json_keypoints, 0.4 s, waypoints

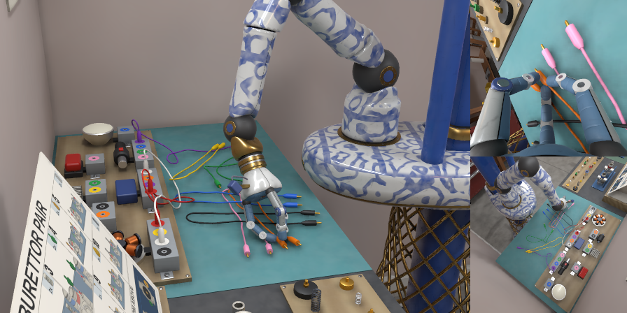R 302 347 830, -33 58 -74, 36 -65 -67, 13, tips 0 -25 146, 9 0 142, -9 0 142. Base. Camera 351 1390 1476, 3 -91 -41, -100 -4 1
{"arm": {"points": [342.3, 277.9, 919.0, 296.2, 357.9, 840.5, 308.0, 336.7, 818.8], "thumb": [0.0, -24.8, 146.5], "index": [8.7, -0.4, 142.3], "middle": [-9.3, -0.1, 142.3]}, "base": [0.0, 0.0, 0.000]}

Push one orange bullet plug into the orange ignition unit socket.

{"arm": {"points": [342.0, 278.6, 916.3, 298.0, 354.6, 833.9, 305.2, 341.6, 820.5], "thumb": [0.0, -26.7, 146.4], "index": [-4.7, -1.4, 135.1], "middle": [1.9, 0.9, 137.4]}, "base": [0.5, 0.1, 0.000]}
